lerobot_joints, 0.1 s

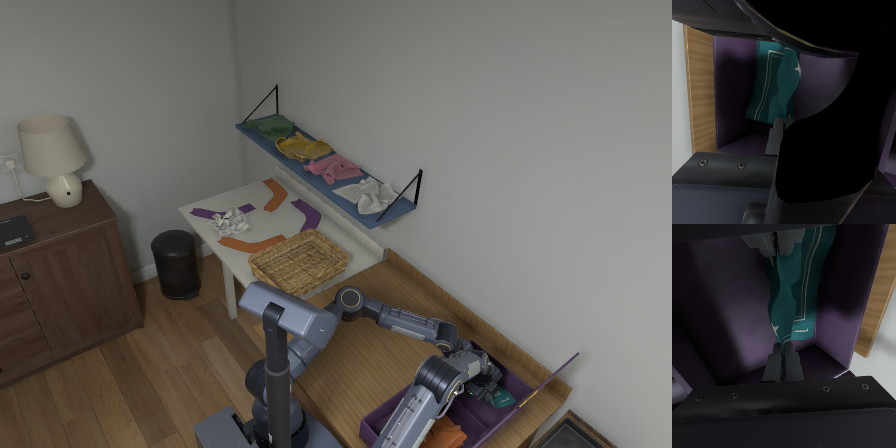R joints -24 57 -22 73 -29 34 -57, 673 -147 75, 44 -17 -88, 89 1 45, 3. L joints 3 73 53 65 -86 58 -33, 673 -33 82, 44 -17 -88, -89 -1 -45, 2. Torso joints 464. Base. Camera -351 -563 1445, 51 62 -60, 79 -61 4
{"right_j1.pos": -23.6, "right_j2.pos": 56.6, "right_j3.pos": -22.2, "right_j4.pos": 73.5, "right_j5.pos": -28.9, "right_j6.pos": 34.3, "right_j7.pos": -56.9, "right_grip.pos": 3, "left_j1.pos": 2.8, "left_j2.pos": 72.9, "left_j3.pos": 52.6, "left_j4.pos": 64.8, "left_j5.pos": -86.1, "left_j6.pos": 58.2, "left_j7.pos": -33.2, "left_grip.pos": 2, "t1.pos": 464.5, "forward.pos": 0.0, "left.pos": 0.0, "turn_left.pos": 0.0}

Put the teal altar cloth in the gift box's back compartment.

{"right_j1.pos": -23.5, "right_j2.pos": 56.4, "right_j3.pos": -22.1, "right_j4.pos": 74.3, "right_j5.pos": -28.8, "right_j6.pos": 33.8, "right_j7.pos": -56.8, "right_grip.pos": 5, "left_j1.pos": 2.8, "left_j2.pos": 72.9, "left_j3.pos": 52.4, "left_j4.pos": 65.4, "left_j5.pos": -85.8, "left_j6.pos": 58.5, "left_j7.pos": -32.8, "left_grip.pos": 5, "t1.pos": 464.5, "forward.pos": 0.0, "left.pos": 0.0, "turn_left.pos": 0.0}
